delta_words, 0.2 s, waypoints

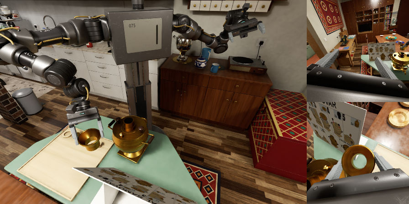R -265 470 379, 21 83 -52, -93 1 -36, 86. L 430 156 714, -25 15 -96, -88 37 29, 110. Base. Camera 713, -1 60 80, 100 1 0

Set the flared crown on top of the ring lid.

R right 44 up 37 away 21 ccw 10 close 10 L right 1
